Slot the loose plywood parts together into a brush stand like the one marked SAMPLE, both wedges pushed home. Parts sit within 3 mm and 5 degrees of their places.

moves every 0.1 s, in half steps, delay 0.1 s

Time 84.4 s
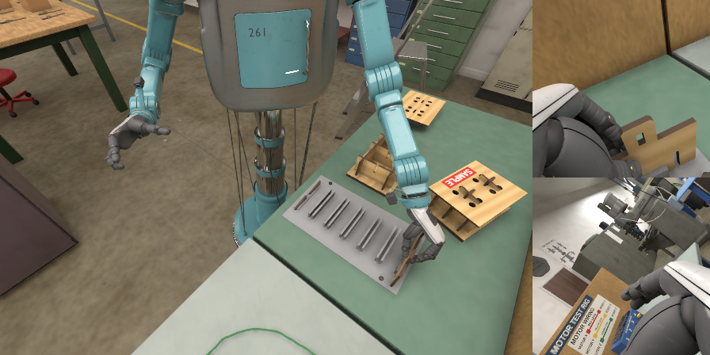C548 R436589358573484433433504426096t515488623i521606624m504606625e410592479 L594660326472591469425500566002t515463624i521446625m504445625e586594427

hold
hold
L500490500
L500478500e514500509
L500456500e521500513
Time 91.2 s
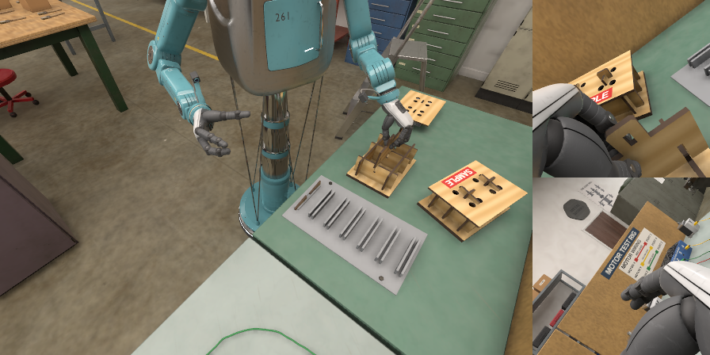C548 R485589370592484464464504407096t515488623i521606624m504606625e418592473 L602641413494599485425505566002t515463624i522446625m504446625e595603509

L500512500
L500512500
L500510500
L500510500
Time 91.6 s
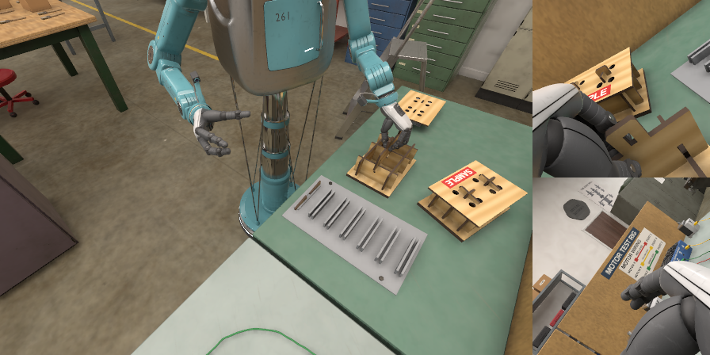C548 R485589370592484464464504407096t515488623i521606624m504606625e418592473 L602643413495599485424506565002t515463624i522446625m504446625e594603509

L500512500
L499512502
L499510502
L500510500
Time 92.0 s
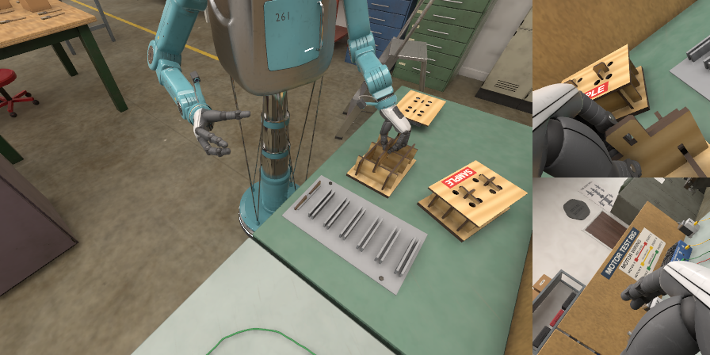C548 R485589370592484464464504407096t515488623i521606624m504606625e418592473 L602646413495599485424506565002t515463624i522446625m504445625e594603510

L501510498
L500510500
L498510499
L500510500
